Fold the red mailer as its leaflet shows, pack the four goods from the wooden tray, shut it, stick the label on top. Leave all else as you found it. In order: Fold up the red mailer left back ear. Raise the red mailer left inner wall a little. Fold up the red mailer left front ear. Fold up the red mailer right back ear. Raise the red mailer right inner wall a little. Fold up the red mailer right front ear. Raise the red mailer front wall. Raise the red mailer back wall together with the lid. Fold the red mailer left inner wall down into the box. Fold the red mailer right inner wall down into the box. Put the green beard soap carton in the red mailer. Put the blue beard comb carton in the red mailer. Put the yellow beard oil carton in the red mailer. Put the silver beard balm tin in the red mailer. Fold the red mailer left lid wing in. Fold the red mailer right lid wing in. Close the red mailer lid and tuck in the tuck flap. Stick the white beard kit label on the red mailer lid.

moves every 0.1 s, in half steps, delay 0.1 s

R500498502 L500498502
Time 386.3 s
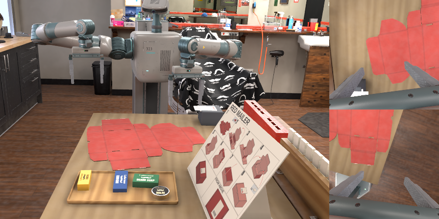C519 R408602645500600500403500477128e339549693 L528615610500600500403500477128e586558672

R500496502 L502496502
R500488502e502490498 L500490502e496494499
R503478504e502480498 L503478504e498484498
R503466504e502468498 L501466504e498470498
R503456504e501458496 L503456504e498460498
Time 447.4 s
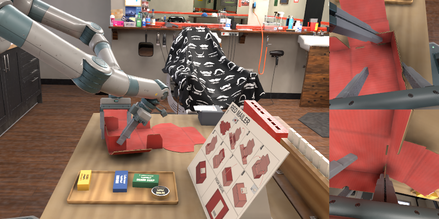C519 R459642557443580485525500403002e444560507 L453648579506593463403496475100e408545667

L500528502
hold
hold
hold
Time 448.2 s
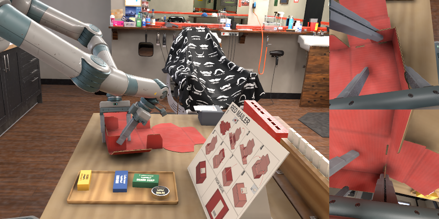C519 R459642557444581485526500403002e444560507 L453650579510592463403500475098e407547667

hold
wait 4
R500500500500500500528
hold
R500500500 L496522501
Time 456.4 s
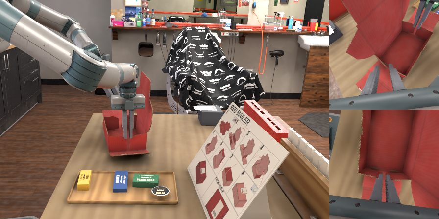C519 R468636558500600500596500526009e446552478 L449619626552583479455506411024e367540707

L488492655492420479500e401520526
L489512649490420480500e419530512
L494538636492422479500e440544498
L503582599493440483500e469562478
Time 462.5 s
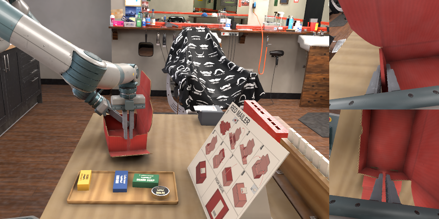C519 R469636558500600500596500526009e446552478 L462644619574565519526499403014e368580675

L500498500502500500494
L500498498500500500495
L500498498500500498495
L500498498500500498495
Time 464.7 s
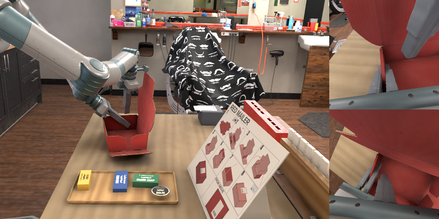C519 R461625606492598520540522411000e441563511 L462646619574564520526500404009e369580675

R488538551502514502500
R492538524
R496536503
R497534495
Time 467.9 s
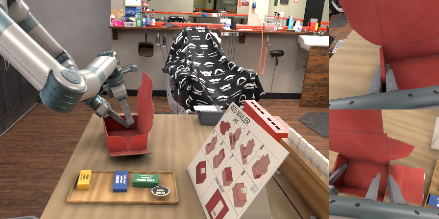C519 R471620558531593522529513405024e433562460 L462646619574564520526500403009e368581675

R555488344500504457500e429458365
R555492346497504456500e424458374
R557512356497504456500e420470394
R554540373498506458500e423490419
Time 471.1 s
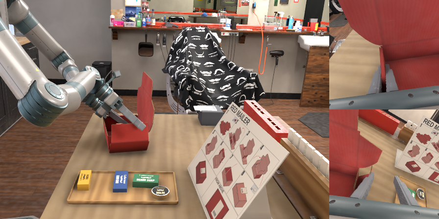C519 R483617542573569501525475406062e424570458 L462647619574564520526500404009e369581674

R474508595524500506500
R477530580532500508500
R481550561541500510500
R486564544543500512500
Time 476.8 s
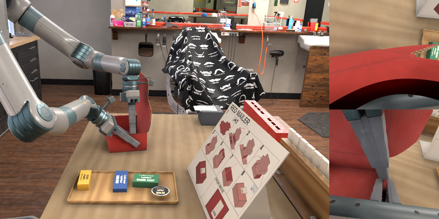C519 R478645562574564520526500403009e410587468 L473633562507597475525474407000e407567637

hold
R502500502500500500500
hold
hold
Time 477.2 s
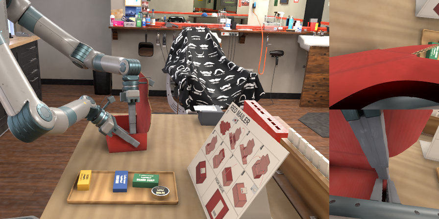C519 R478645562574564520526500403009e410587468 L473633562507596474524473407000e406567637

hold
R500500500
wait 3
R500500500500500500515 L491528508
L491502508
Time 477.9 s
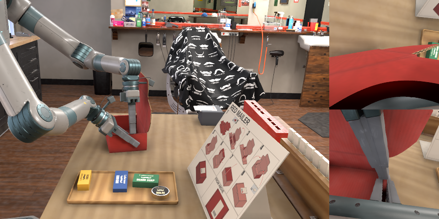C519 R478645562574564520526500403009e410587467 L473633562507596474524473407000e406568637

L492466510
L489420525
L486378544
L478380584502504500500
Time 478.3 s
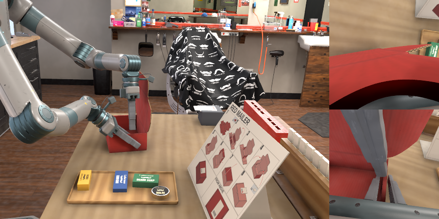C519 R478646562574565520526500403024e410588467 L472627564506597476525475406000e407567639

R494494501 L469406620502510500500e487460609
R496472503 L467436643506532499500e479456618
R498442500 L466450647509554496500
R501398496500502502500 L466458645511572494500
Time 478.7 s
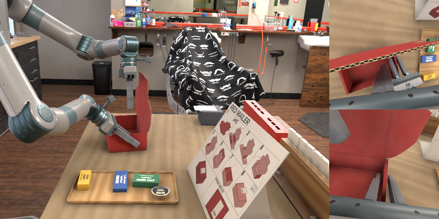C519 R478643562574564520526500403024e410587467 L468611582505597477516477404000e406560655

R501370484499504504500e541462482 L465460643513578493540
R508364449498510513500e550446466 L463462644513580493540
R517382411498516523540e550432445 L465460643513582495540
R526426373498518529540e533428420 L465462643513582495514
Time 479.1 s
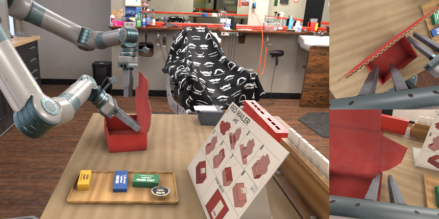C519 R479623558572567517523501403024e415582464 L462605606501598483472484405045e401551673

R531466347496520533534e516424403 L467460641513582495500
R534496330494522534500e502424396 L469460641513580493500
R535506326496522533500e494422399 L469460641513580493500
R533514326496522533500e489424404 L469462643513582493500
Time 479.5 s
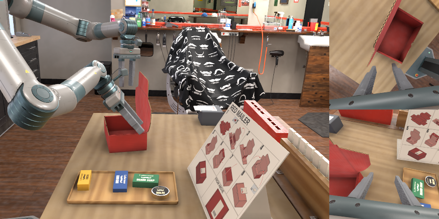C519 R484618533560580508511502401068e419570449 L458598629498600490432492427050e394542687

R534520330496522533500 L469462641513580493500
R529540339496522533500 L472464626511572494500
R527562356496520531500 L478470604509560496500
R517580399498514521500 L485480568505538497500
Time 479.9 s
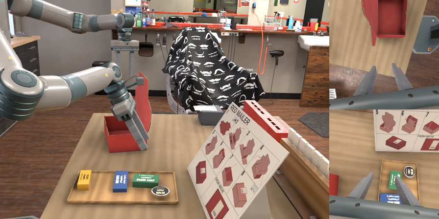C519 R490622506544590501499501400068e416558434 L453592652500600497407499462050e384533700

R510582439 L491490534504520499500
R503560475
hold
hold
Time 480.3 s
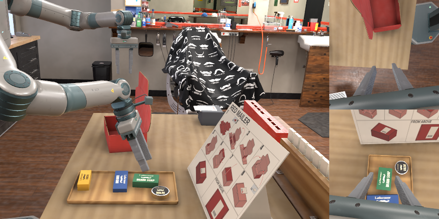C519 R492634495537593498494501400068e414558431 L452591658500600499403500474050e380530704

R498500500
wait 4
L496500501
hold
R498498498
hold
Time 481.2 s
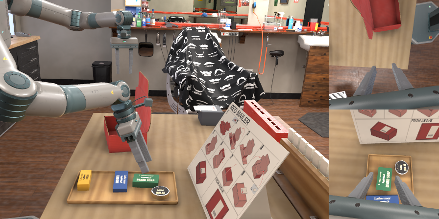C519 R492635495538593498494500400068e413558431 L452591658500600500403500474050e380530704

hold
R497528496500496500500 L498498500
R497558495500492500500
R495578495
R495572495e497524517
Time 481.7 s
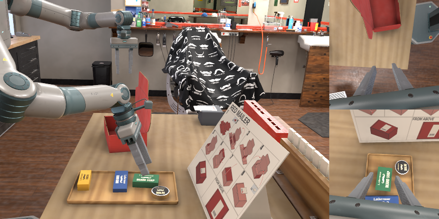C519 R492639495538593499496500400068e413559431 L452591658500600500403500474050e380530704

R497548496500498500500
hold
R498506500
R498500502500500500490
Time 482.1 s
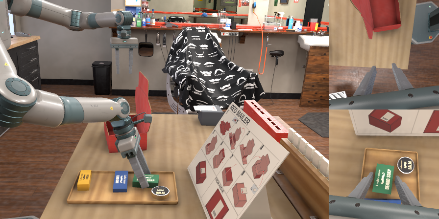C519 R491648494537593499498500400068e412562433 L452591658500600500403500474050e380531704

hold
R498498500
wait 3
R498498500500500500496
hold
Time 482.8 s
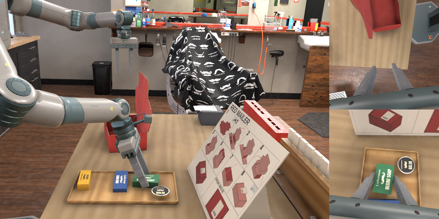C519 R491649494537593499498500400058e412562433 L452591658500600500403500474050e380531704

hold
R498498500500500500496
hold
R498498500500500500496
R498498500500500500505
hold
R498482500
R498454500
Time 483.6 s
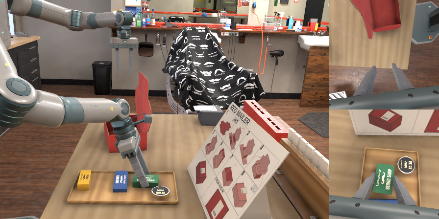C519 R491649494537593499498500400055e412562433 L452591658500600500403500474050e380531704

R497414507500498498500
R494382520500494500500
R483372546500490500500
R471384581500486500500
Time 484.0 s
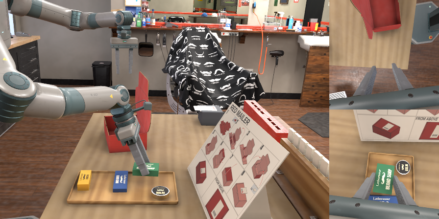C519 R491635496538593500499500400055e413558431 L452591658500600500403500474050e380531704

R459412614500482500500
R453444636500480500500e548524568
R448468649500480500500e550536586
R447480653500480500500e548542599
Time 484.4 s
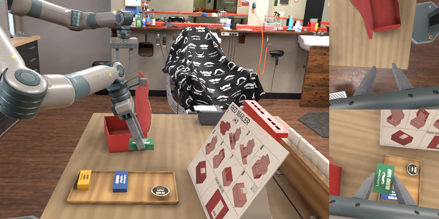C519 R485622514537593504509500400055e418557435 L452591658500600500403500474050e380531704

R445484656500480500500e546546607
R445484656500480500500e543544614
R447484655500482500500e541542622
R447486653502486500500e538538629
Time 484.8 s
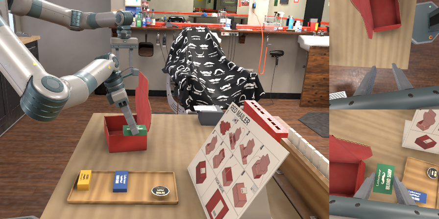C519 R476619540537593507520500402055e426565451 L452591658500600500403500474050e380530704

R446490651502490500500
R448500647
R453516625
R467534592
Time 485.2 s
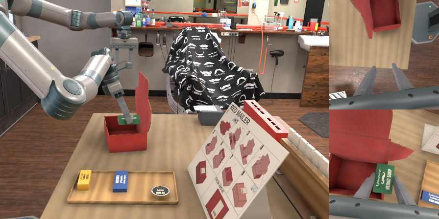C519 R468619564536593510526500403055e431571473 L452591658500600500403500474050e380530704

R478540553
R489528525
hold
hold
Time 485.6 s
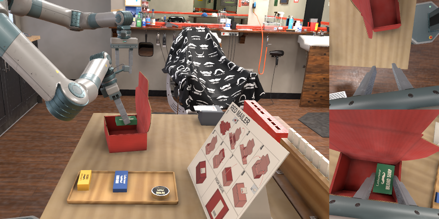C519 R465624574536593510526500403055e430576484 L452591658500600500403500474050e380530704

hold
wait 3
R499498496
hold
hold
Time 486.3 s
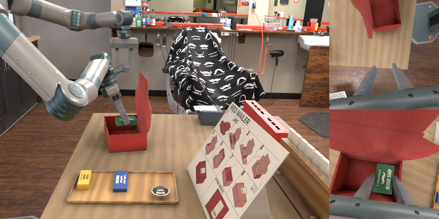C519 R465625574536593510526500403055e430576484 L452591658500600500403500474050e380530704

R497498496
hold
hold
R498528498
R496560499e485514499
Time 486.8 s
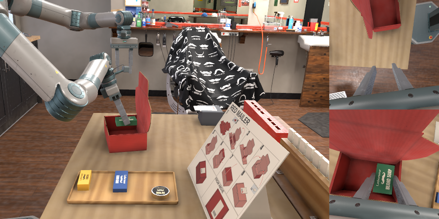C519 R465625574536593510526500403055e430576484 L452591658500600500403500474050e380530704

R496598499500498500500e475524499
R498614498e469528500
R497608496
R497586496
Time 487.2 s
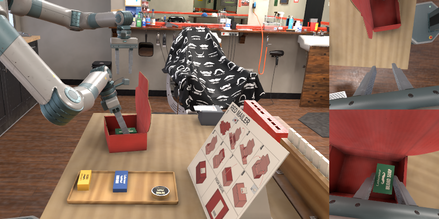C519 R465640574536593510526500404055e426580484 L452591658500600500403500474050e380530704

R497550496
R498524498500500500510
hold
hold
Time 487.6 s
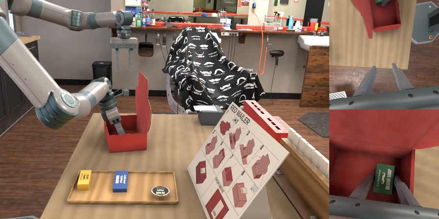C519 R465649574536593510527500404065e423583484 L452591658500600500403500474050e380530704

hold
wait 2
R500464498
R500428498
R501382494e537464493
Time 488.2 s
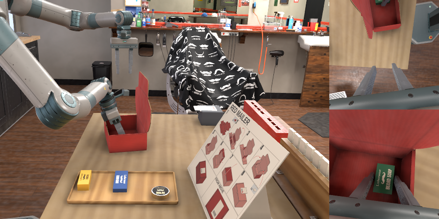C519 R464649574536593510527500404065e423583484 L452591658500600500403500474050e380530704

R501358484500496500500e546452483
R504356450500476500500e549434437
R504376416500452500500e538418384
R508418376500432500500
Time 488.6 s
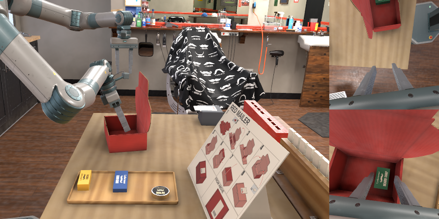C519 R465628572536593511530500405065e429576480 L452591658500600500403500474050e380530704

R507456352500422500493
R508486335500418500500
R507500331500418500500
R508504333500420500500
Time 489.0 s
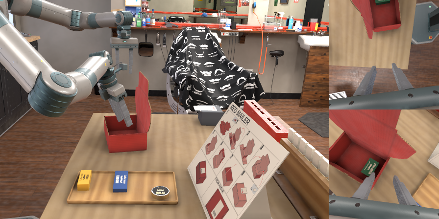C519 R466618550528593524565500424058e429561451 L452591658500600500403500474050e380530704

R507506338500422500500
R505506342500424500500e449392388
R506508346500426500500e456406413
R505522352500428500500
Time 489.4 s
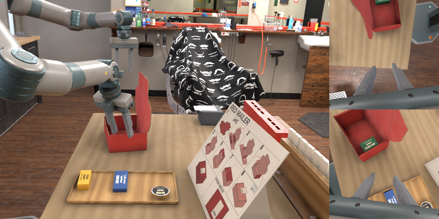C519 R467620523515593534592500460058e419543426 L452591658500600500403500474050e380530704

R505546358500430500500
R502568387500444500500
R500582427
R499570464500484498500
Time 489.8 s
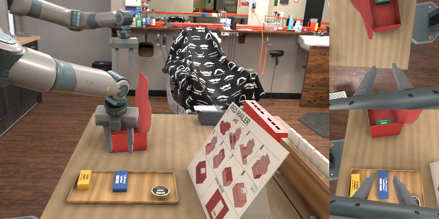C519 R469626500500593538600501498058e413534417 L452591658500600500403500474050e380531704

hold
R497516496
hold
hold
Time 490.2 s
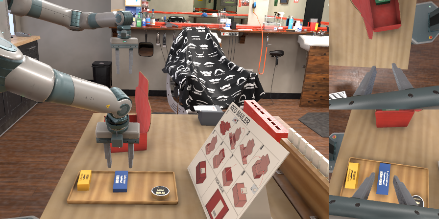C519 R469635495498593538600500505058e412537418 L452591658500600500403500474050e380531704

hold
R498498502
hold
R499498504
R499496504
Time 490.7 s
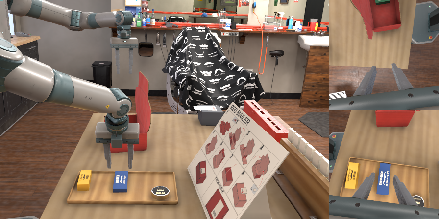C519 R469635495498593537600500505058e412537418 L452591658500600500403500474050e380531704

R499496504
hold
hold
hold
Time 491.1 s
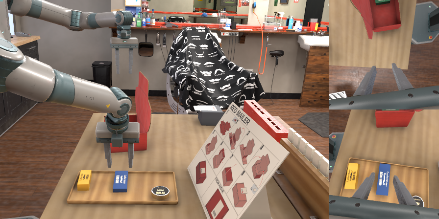C519 R469635496498593537600500505058e413537418 L452591658500600500403500474050e380531704

R500530500500496500500
R502558498500492500500
R500578498500492500500
R502572498500494500500
R500550498
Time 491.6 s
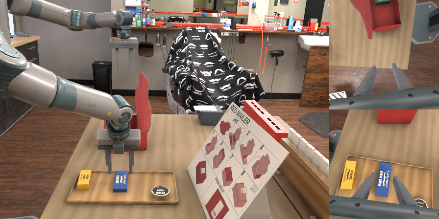C519 R469642495497593538600500508058e414541421 L452591658500600500403500474050e380531704

hold
R498506500
R498498500500500498490
hold
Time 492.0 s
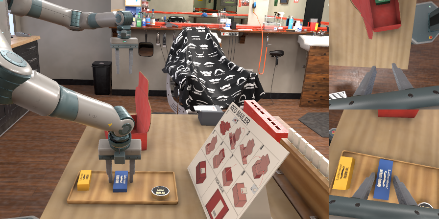C519 R470649495496593537600500509058e414545423 L452591658500600500403500474050e380531704

R498498500
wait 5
R498498498
hold
hold
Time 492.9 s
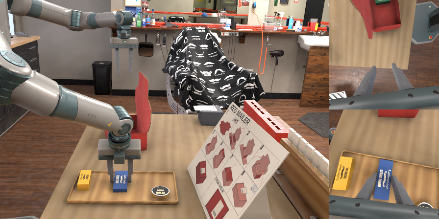C519 R469649495497593537600500509048e414545423 L452591658500600500403500474050e380531704

hold
R498496500500500500496
hold
hold
R498498500500500500496
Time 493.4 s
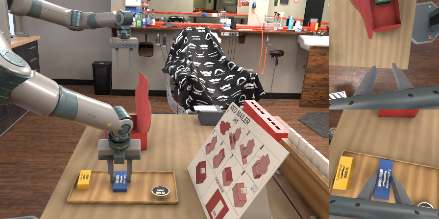C519 R469649495497593537600500509045e414545422 L452591658500600500403500474050e380531704

hold
R498498500500500500496
R498498500500500500505
hold
R498492500
R498466500
R498434502500502500500
R499396515500510500500e502448477
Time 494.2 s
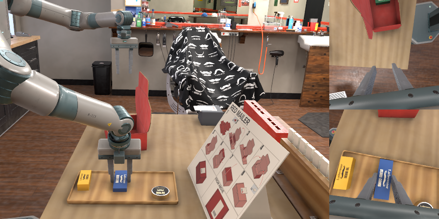C519 R469648495496593537600500509044e414544422 L452591658500600500403500474050e380531704

R494374534500520500500
R492380565500536500500
R488400594500552500500
R485432621500564502500e522526526
